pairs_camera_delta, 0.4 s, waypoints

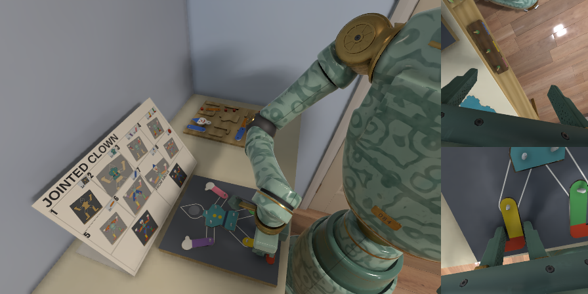R 106 250 564, 0 72 69, 28 -67 69, 29. L 212 307 297, -1 72 69, 53 59 -61, 110. Base. Camera 603, 1 -72 -69

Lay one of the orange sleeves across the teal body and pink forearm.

R: position x=-8 y=-22 z=-15 rotation rx=-0.1 ry=+0.5 rz=+0.6 | L: position x=+0 y=+0 z=+0 | base forward=+0 left=+0 turn_left=+0.0
